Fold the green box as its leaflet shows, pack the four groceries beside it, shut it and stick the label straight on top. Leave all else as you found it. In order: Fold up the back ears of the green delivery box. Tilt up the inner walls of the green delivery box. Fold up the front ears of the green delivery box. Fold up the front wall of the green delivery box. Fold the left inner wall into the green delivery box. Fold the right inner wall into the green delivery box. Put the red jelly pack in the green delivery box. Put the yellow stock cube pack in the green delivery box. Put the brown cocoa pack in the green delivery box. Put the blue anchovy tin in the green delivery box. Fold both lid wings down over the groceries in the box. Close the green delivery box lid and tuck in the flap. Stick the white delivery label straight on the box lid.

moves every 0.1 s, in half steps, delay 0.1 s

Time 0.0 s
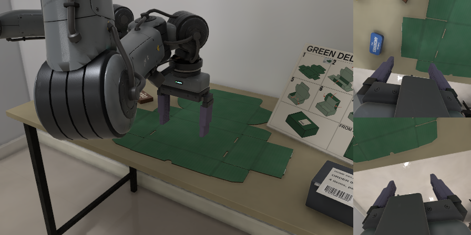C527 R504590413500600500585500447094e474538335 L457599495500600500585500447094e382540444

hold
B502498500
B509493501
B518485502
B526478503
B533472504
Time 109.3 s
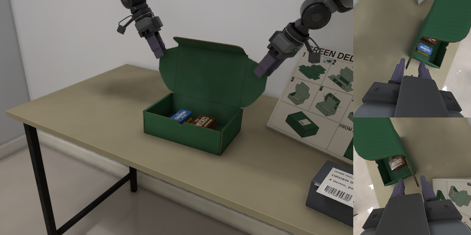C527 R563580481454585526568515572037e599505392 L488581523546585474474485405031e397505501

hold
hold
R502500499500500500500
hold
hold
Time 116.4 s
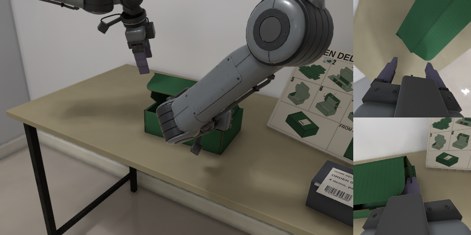C527 R536601458546529584588499452001e539526368 L480576483517596523493525403076e384514463

L582510466474542523500
L577514471477540521500
L566520474481534518500
L539528482489520510500
L512532493495506503500
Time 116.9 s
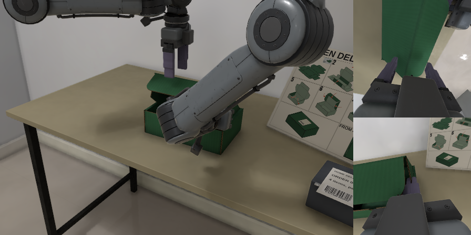C527 R536601458546529584588498452001e539526368 L501580475500600498454498411076e415528451

L497524497
hold
hold
hold
L503506505498500501500
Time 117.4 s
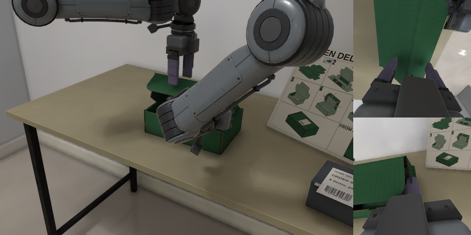C527 R536601458546529584588499452001e539526368 L503584474498600496452496413076e418528449

R499514496490500506525 L506512508495498503500
L508514508493496504500
L509512506493496504500
L505508503
L501502502
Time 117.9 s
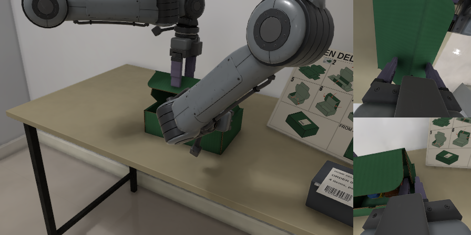C527 R535603457546532583588499452024e539526367 L505587476495599491454490412076e424529447

hold
R498500500
R499494487498498501500
R502488474498494500500
R528486459495484497500e572480463
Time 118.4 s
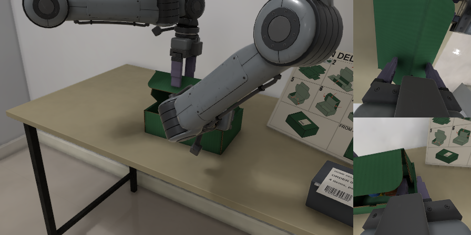C527 R535602456544534583588499453026e541525365 L505587476495599491454490412076e424529447

R556484455489474495524e617466455
R581488472483466492500e642452465
R582494499482458490500
R567500540480454489500
R549506573478454489500
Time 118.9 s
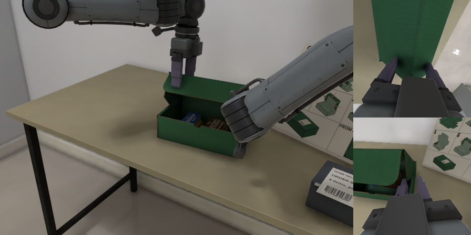C527 R551599450520544588598488484035e571515357 L505587476495599491454490412076e424529447

R537510589478454491500
R534510592478452491500
R538510591478452489500
R539510589478452489500e559472583
R539510589476454490500e548474595
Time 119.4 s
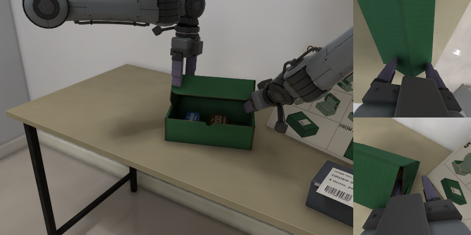C527 R560602474487561578593480531051e594506372 L505587477496600492454491411076e424529447

R541510590476454490524e534480602
R526510590476454488500e518488615
R508512590478458489500e500494625
R469510581483470492500e480504612
R433512567487480493500
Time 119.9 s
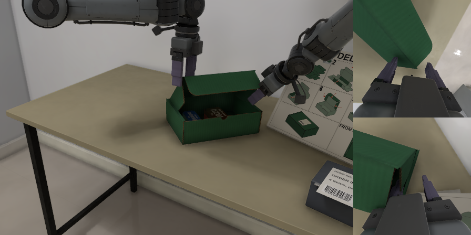C527 R566605498465577554569482570060e601502401 L505587477496600492454491411076e424529447

R403516553491484496500
R396514552492488498500
R390512550492490498500
R371512550492492498500
R355510550493494496500
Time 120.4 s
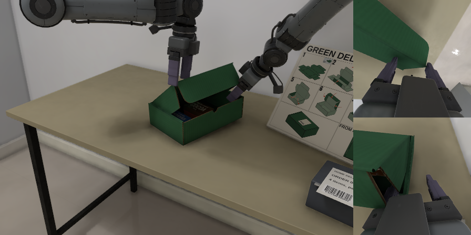C527 R548610512459581543556485581074e590505423 L502586477493599493458490410077e422529448

R367510543491494494500
R397514519494496490500
R431512496498498491500
R461510481
R476506480
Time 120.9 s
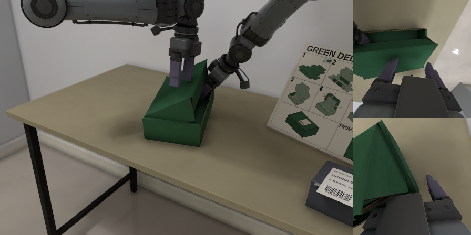C527 R525613520458583536552489585075e573508438 L504587475494599491455489411075e423529447

R490502491
R496500499500502498500
hold
hold
hold
